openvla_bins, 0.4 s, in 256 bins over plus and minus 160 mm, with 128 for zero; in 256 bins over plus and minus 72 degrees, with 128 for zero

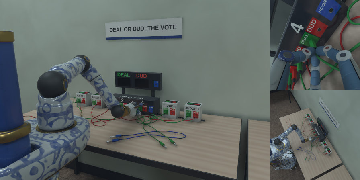R 13 134 1470, 43 6 90, -9 100 -2, 1, tips 0 -7 145, 9 5 145, -7 5 144. Base. Camera 489, -2 -98 -21

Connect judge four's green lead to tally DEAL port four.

124 129 121 128 128 128 47 128 111 132 145 138 135 111 138 135 128 128 128
